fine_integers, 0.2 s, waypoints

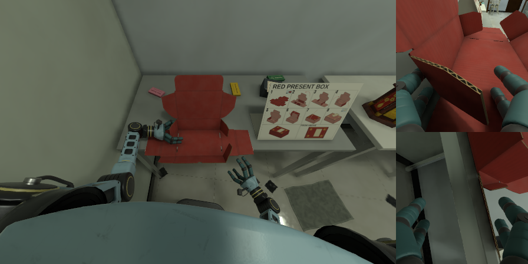R 363 -161 743, 80 59 -11, 26 -17 95, 102, tips 18 -59 131, 19 60 131, -19 59 131, -19 -59 131. L 491 170 808, 29 -90 -31, -95 -31 2, 89, tips 19 53 131, 19 -53 131, -19 -53 131, -19 53 131. Base. Head 8 58. Camera 117 9 1433, 53 7 -85, 14 -99 0
36317,-16141,74269,11995,16917,17570,10241,1833,-5903,13105,1857,5958,13123,-1857,5912,13124,-1857,-5907,13093,49074,17022,80754,17091,-12115,12170,8921,1857,5283,13095,1857,-5257,13064,-1857,-5340,13087,-1857,5286,13122,0,0,0,1409,10097

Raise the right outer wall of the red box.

36722,-15575,71651,10847,16513,17203,10823,1892,-6191,13109,1857,6208,13129,-1857,6198,13128,-1857,-6219,13096,48919,16939,79885,17106,-12455,12357,7435,1857,5226,13102,1857,-4622,13204,-1857,-5302,13130,-1857,4903,13236,-3,5,1,1412,10096
